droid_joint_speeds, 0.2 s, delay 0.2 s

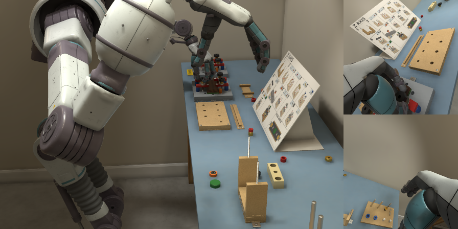R joints 32 70 34 117 69 -112 24, 470 -601 1352, 1 1 -100, 96 -26 1, 119, tips 21 -14 152, 30 130 154, 6 130 155. L joints -14 66 18 111 84 -53 -32, 490 510 895, -1 1 -100, -80 60 1, 23, tips 21 -37 153, 34 -80 154, 8 -81 154. Torso joints 531. Base. Camera 331 -1613 1696, 0 91 -42, 100 -2 -3

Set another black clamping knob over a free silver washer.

[0.00, -0.01, 0.02, 0.01, 0.00, -0.01, 0.00, 0.00, 0.000, 0.000, 0.000, 0.000, 0.000, 0.000, 0.000, 0.000, 0.000, 0.02, 0.00, -0.01, -0.03, 0.10, -0.07, -0.22, 0.93, 0.000, 0.000, 0.000, 0.000, 0.000, 0.000, 0.000, 0.000, 0.000, 0.000, 0.000, 0.000, 0.00]
